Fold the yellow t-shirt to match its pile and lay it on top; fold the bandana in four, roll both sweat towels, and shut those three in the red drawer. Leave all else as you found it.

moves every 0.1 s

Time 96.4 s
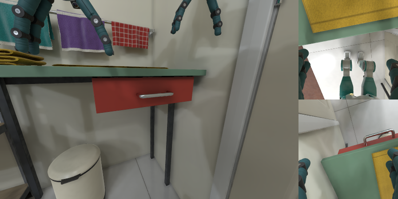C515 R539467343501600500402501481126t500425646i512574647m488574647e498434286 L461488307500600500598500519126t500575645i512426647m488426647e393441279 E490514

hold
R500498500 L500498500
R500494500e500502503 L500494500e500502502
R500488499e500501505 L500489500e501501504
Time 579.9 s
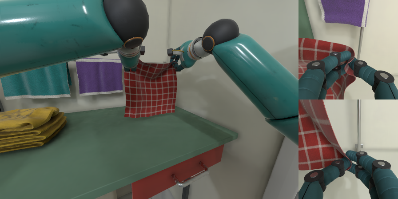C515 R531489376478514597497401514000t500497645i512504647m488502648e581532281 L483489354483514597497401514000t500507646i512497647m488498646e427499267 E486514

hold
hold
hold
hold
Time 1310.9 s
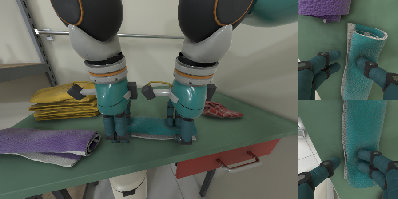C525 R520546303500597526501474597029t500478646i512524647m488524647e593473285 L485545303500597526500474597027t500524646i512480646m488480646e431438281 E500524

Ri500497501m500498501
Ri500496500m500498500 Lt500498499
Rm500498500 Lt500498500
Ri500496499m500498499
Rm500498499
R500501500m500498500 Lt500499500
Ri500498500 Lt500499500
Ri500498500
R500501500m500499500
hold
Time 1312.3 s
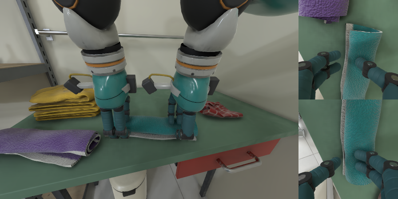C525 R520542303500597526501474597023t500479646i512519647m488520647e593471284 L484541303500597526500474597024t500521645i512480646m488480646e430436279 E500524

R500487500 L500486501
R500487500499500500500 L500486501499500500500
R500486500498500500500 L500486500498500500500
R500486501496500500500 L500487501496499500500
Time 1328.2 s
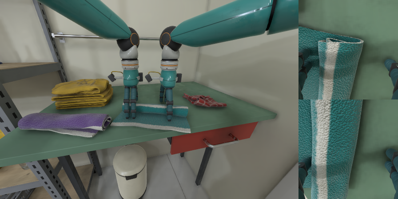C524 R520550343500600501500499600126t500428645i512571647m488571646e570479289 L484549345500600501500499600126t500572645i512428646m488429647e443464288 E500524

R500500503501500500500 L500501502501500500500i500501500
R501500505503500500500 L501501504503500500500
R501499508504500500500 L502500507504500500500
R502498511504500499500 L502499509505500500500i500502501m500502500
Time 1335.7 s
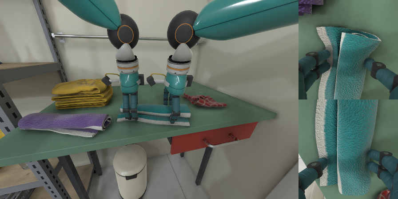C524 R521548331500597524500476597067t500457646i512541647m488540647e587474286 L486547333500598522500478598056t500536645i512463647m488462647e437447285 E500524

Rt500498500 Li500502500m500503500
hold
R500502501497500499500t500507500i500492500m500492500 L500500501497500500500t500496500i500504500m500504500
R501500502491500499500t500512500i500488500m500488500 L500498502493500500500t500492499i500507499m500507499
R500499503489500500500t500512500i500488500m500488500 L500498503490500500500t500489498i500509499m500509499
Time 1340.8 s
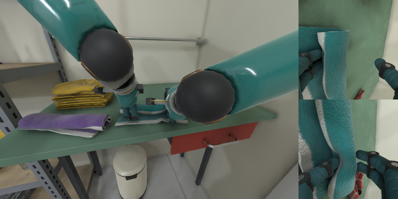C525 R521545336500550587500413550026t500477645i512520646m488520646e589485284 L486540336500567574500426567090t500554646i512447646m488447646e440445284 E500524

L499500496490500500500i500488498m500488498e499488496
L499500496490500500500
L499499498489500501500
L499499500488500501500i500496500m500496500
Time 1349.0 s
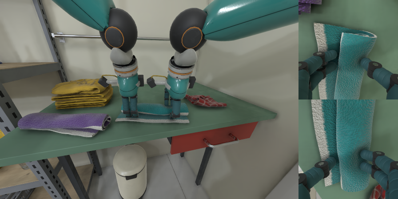C525 R522546332500594534500466594042t500470645i512529646m488529646e589472286 L486545333499594535499465594042t500531645i512472647m488472647e435445284 E500524

R499498499473500500500 L498499499473500501500
R499495500476500500500 L499497500475500500500
R500497500478500500500 L500498500477501500500
R500496502480500500500 L500497501480501500500
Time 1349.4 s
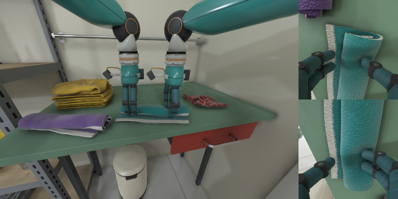C525 R522545331500600499500501600044t500469645i512531646m488530646e581472288 L486544332500600498500502600043t500531645i512470647m488470647e435456286 E500524

R500497502484500500500i500499501m500500501 L500497502484500500500
R500498501489500500500 L500498501489500500500
R501499500494500500500 L500500500494500500500
hold
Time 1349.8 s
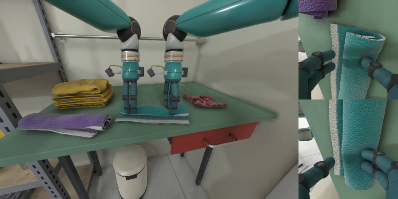C525 R522544331500599484500516599044t500469645i512530647m488530647e575474289 L486543332501599484500516599043t500531645i512470647m488470647e440462287 E500524

hold
R500501501t500501500i500498500m500498500 L500500500i500501500m500502500
R500501504498500500500t500509500i500490499m500490499 L500500503t500491500i500510499m500510499
R500501506496500500500t500512500i500487499m500487499 L500500506499500500500t500488500i500512499m500512499
R500500505496500500500t500509500i500493500m500492500 L500501506498500500500t500489500i500507500m500506500
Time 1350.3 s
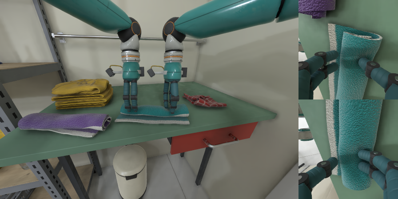C524 R522544332500598482500518598029t500476646i512522647m488523647e572475289 L486543333500599484500516599029t500524645i512478646m488478647e441463288 E500524

R500500504496500500500t500503499i500497499m500497499 L500500505497500500500t500495500i500504500m500505500
R500500504496500500500t500503500i500497500m500497500 L500500504497500501500m500502500
R500501504497500500500t500503499 L500500504497500501500t500495498i500505498m500506498
R500501503t500507498i500496499m500495499 L500501504496500500500t500491497i500508498m500508498
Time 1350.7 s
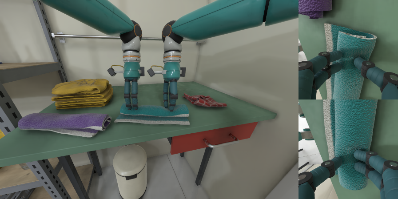C524 R522544334500597476500524597019t500481645i512517646m488517646e567476290 L486543335500598479500521598018t500518645i512482646m488483646e446467288 E500524

R500501502t500511497i500493498m500492498 L500501503
R500501500507500499500t500508497m500494498 L500501501506500500500
R500502498514500499500t500504499 L500501499514500500500t500499500i500501500e476475499
R500502497516500500500t500500501i500499501m500499501 L500501497517500500500t500501501i500499501m500500501
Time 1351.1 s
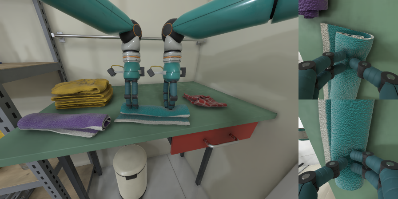C525 R522545334501599486500514599003t500491642i512511644m488511644e572475289 L486544336500599487500513599005t500511643i512488645m488488645e443463287 E500524

R500503496516500500500t500498502i500501501m500501501 L501502497517500500500t500503502m500499501
R501504497516500500500t500497502e524491497 L501502498517500499500i500499501
R500503498516500501500i500501501m500501501e520491496 L500502498517500499500i500499501
R500503498516500501500 L500503498516500500500
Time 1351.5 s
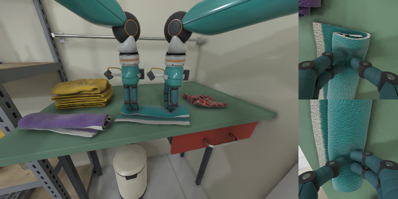C525 R522546334500599511500489599005t500489644i512511645m488511645e582471288 L486545335500599513500487599009t500513644i512487646m488488646e435454286 E500524

R500501498516500500500t500498501i500502501m500502501 L500501498516500500500t500502501m500499501
R501503497515500500500 L501503497515500499500e502482496
R500501498515500500500 L500500498514500499500
R500500498515500500500t500498501 L500499497514500500500
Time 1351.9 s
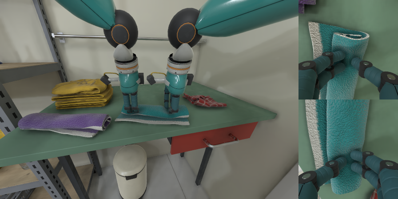C524 R521546333500594534500466594007t500488644i512512646m488512646e588470286 L486545335500594535500465594010t500514645i512486646m488488646e435446284 E500524

R500499498514500500500 L500499497514500500500
R501500498514500500500 L500500497513500500500
R501500498515500500500e503502499 L500500498513500500500
R500500498515500500500t500498501 L500500498514500500500
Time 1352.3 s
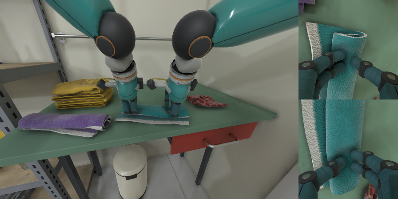C524 R522545332500584554500446584008t500488644i512513646m488513646e590471285 L486544334500584554500446584011t500515645i512486646m488488646e436444283 E500524

R499499498514500500500 L500500498513500499500
R500500499508500500500t500494501i500504501m500504501 L501499499508499499500t500504500i500496500m500494500
Rt500494501 L501500500503499500500
Rt500493501 Lm500494500
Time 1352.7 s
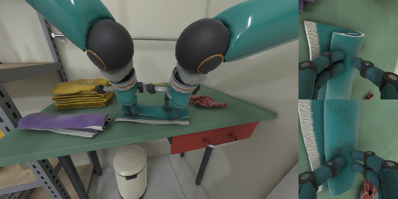C525 R522545332500577564500436577014t500485645i512515647m488515647e591472285 L486544334500577564500436577016t500518645i512484646m488484646e436446284 E500524

L500501500m500495501
Rt500495501
hold
hold
R500500503497500500500t500491501i500504500m500504500 L499499504497500500500t500505500i500495500m500493500
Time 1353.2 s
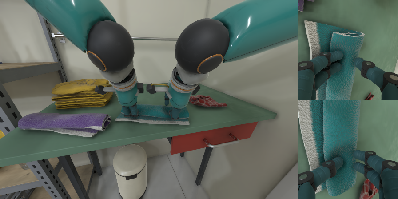C525 R522545332500577564500436577017t500483645i512516647m488516647e591473285 L486544334500577564500436577019t500519645i512483646m488481646e436446284 E500524

R500499505494500500500t500481501i500513500m500513500 L500497507494500500500t500514500i500486500m500483500
R500498506492500499500t500471500i500520500m500520500 L500497508492500501500t500518500i500481500m500475499e505490497
R500500505491500499500t500472499 L500499506491501501500t500514500m500477498e506492498
R501501504491500500500t500475498 L500499505491500500500m500483498e504494499
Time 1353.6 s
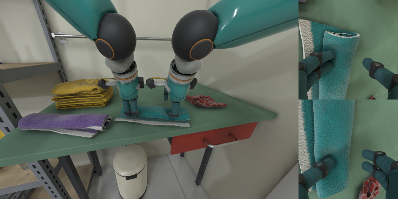C524 R521543335500583556500444583051t500465645i512533647m488533647e589470286 L486543336499583555500445583054t500535645i512467646m488461646e438443283 E500524

R501503504490500500500t500481499 L500501505491500500500i500495500e502497500
R501504504490500500500t500484500 L500500506491500500500m500493500e502499500
R500504504490500500500 L500500506491500500500i500498501m500496501e501502500
R500504504489500500500t500489501 L500500506490500500500m500499502
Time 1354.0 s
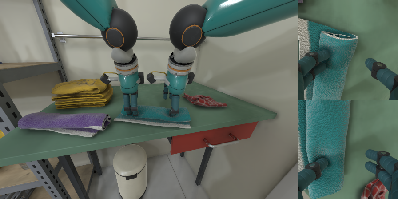C524 R521543336500590543500457590064t500456644i512537647m488537647e588468286 L486543338500590543500457590063t500538645i512462646m488454645e439442283 E500524

R501505505488500500500t500492501 L500501507489500500500m500502502
R501506506486500500500t500495502 L499503508487500501500m500504501
R501506506485500499500t500498502 L499503508485500501500i500501500m500505501
R500506506484500499500t500500502 L500504506484500500500i500502500m500506501
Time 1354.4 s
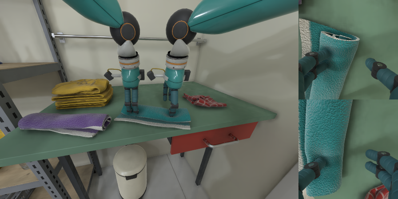C524 R522545338500597523500477597067t500453645i512537647m488537647e583470288 L486544341499597524499476597062t500538645i512461647m488456647e438450285 E500524

R500507506483500500500t500502501 L500505505483501500500m500506500
R501507505483500500500t500504501 L499506504483501501500m500506500
R501507504484499500500t500505500 L499507503483500501500m500505500
R500506503485499500500t500506500 L499506502485500500500m500504500
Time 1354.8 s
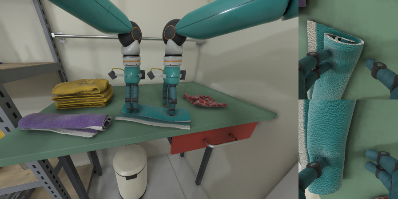C524 R522547340500600498500502600065t500455646i512537647m488537647e573474289 L486546341499600498500502600058t500538645i512463647m488462647e443463288 E500524

R500506502487500500500t500506500 L500505501487500500500
R500505501491500500500t500506500 L500504501491500500500
R500503501495500500500t500506499 L500503501495500500500
Lm500501499
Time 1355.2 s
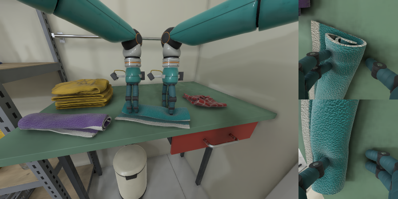C525 R522549340500598483500517598060t500460646i512537647m488537647e564478290 L486548341500599483500517599057t500538645i512463647m488464647e452472288 E500524

Rt500505499
hold
L500501500
Lm500499500
Rt500501500
R500501500t500505500i500496500m500496500 Lt500496500i500504499m500504500
